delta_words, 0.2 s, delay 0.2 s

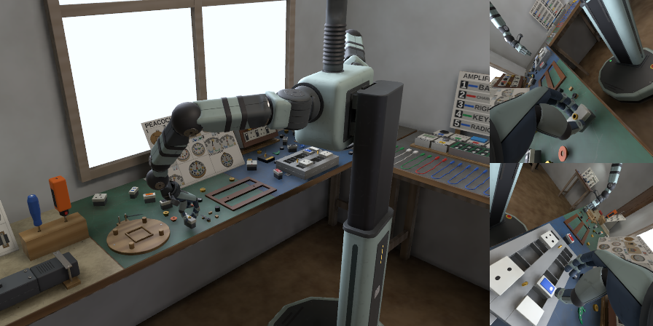R 273 686 1840, 0 100 0, -76 -1 -65, 31, tips 12 17 104, 20 61 105, 5 61 105, -8 34 55. L -206 754 1273, 1 100 0, -73 1 -69, 16, tips 13 -26 104, 19 -55 105, 4 -55 105, -8 -34 51. Base. Camera 800, -1 40 92, 100 2 0

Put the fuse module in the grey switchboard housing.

R right 0 open 1t500500500i500500500m500500500r500500500 L up 59 close 15t504471486i498517494m500516493r500500498 B500500500
